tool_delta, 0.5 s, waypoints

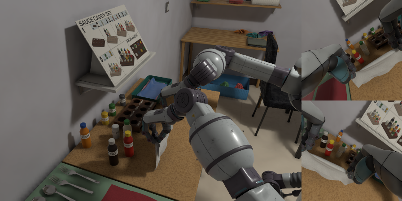R 81 596 843, -8 100 2, -93 -8 36, 0, tips 21 40 152, 30 55 152, 6 54 151. L 15 598 668, -6 100 3, 94 7 -35, 0, tips 21 -40 151, 31 -55 152, 7 -54 151. Base. Camera 768, 0 53 85, 100 0 0

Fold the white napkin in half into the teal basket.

R419504499497499500500t503521493i498488494m500497498 L581497500502500500500t503480493i498513493m500503498 B500500500
